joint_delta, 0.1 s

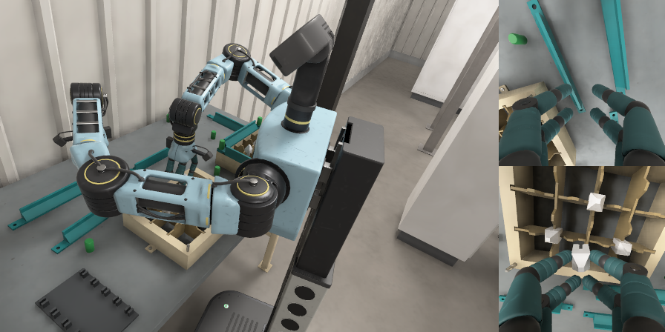R joints 108 21 -103 117 101 -77 6, 344 -10 132, 1 -1 -100, 5 100 -1, 19, tips 19 -18 131, 19 16 131, -19 8 128, -19 -9 128. L joints 86 21 -77 71 -98 99 19, 558 98 150, 0 0 -100, 86 -50 0, 25, tips 19 20 131, 19 -20 131, -19 -20 131, -19 19 131. Torso joints 704. Base. Camera -6 696 760, 17 -80 -57, -93 -32 17

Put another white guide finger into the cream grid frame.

R498380519459513515643485t500506498i500488495m500498499r500503499 L500501500502500500501500i500500500m500500500r500500500 B500500500
